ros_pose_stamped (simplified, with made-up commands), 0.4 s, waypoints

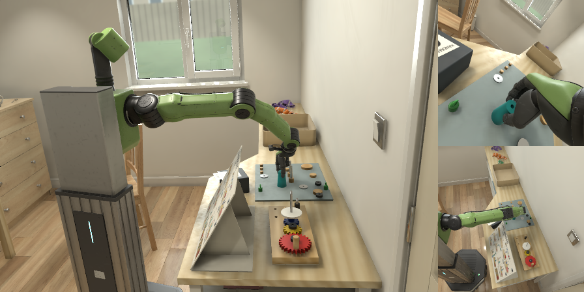R 402 -591 71, 0 0 -100, 92 39 0, 24, tips 15 28 124, 24 67 125, 6 67 125, -10 40 63. Base. Camera -1111 -880 737, 88 34 -32, 34 -94 -6
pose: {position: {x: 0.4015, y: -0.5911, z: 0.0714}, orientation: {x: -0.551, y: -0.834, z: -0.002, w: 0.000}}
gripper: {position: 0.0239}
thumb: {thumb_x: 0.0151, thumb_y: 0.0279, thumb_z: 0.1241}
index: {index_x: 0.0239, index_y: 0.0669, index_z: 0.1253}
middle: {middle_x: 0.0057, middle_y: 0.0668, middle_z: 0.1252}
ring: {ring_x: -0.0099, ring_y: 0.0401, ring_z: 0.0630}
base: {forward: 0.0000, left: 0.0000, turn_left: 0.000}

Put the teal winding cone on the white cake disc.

pose: {position: {x: 0.4015, y: -0.5911, z: 0.0894}, orientation: {x: -0.490, y: -0.871, z: -0.002, w: 0.000}}
gripper: {position: 0.0094}
thumb: {thumb_x: 0.0169, thumb_y: 0.0487, thumb_z: 0.1174}
index: {index_x: 0.0228, index_y: 0.0565, index_z: 0.1226}
middle: {middle_x: 0.0054, middle_y: 0.0566, middle_z: 0.1215}
ring: {ring_x: -0.0099, ring_y: 0.0401, ring_z: 0.0590}
